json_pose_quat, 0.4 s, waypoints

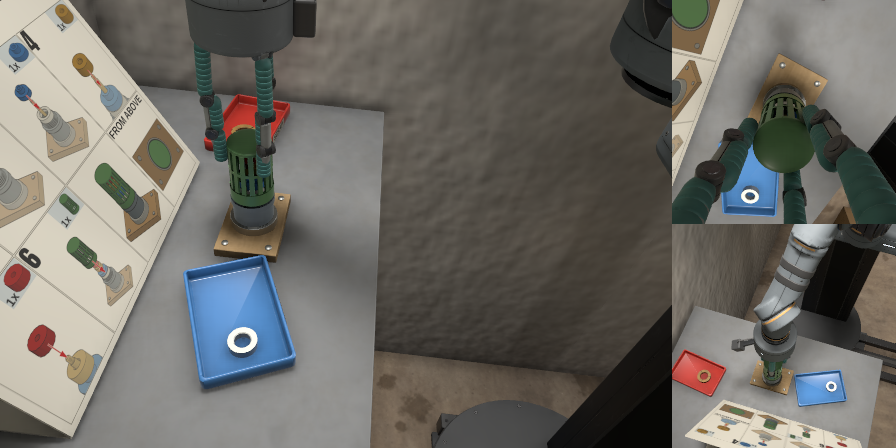R 559 -118 130, 0 0 -100, -34 -94 0, 51. Base. Camera 438 353 485, 2 -71 -70, -99 -9 7
{"arm": {"position": [0.559, -0.118, 0.130], "rotation": [0.001, -0.985, 0.174, -0.002], "gripper": 0.051}, "base": [0.000, 0.000, 0.000]}

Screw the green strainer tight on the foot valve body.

{"arm": {"position": [0.558, -0.119, 0.129], "rotation": [0.001, -0.984, 0.176, -0.002], "gripper": 0.061}}
